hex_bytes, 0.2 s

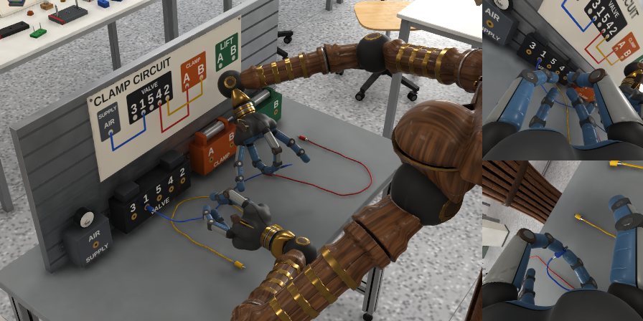R 98 1166 1469, 43 66 -62, -39 75 53, 8, tips 0 -13 162, 115 0 177, 0 14 162, -116 0 177. L -62 1143 1296, -73 6 68, 0 -100 8, 31, tips 0 25 179, 25 0 179, 0 -25 179, -25 0 179. Base. Camera 1286, 0 61 79, 100 0 0

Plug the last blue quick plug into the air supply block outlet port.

9217D88128F6A389C0FFF8008008008008008008008008008008008007727EA80A8346D65B1D78800800800800800800800800800800800800800800800
